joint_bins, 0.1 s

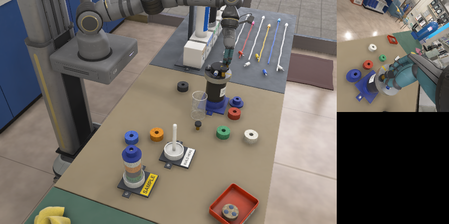R joints -34 74 -76 35 33 88 78, 626 38 202, -1 0 -100, 17 -98 0, 21, tips 14 22 104, 18 58 105, 3 55 106. Torso joints 520. Base. Camera 783 -994 830, -27 70 -66, 93 37 1

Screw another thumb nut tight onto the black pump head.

112 122 124 158 134 102 98 86 128 126 128 128 129 128 128 130 128 128 128 128 128
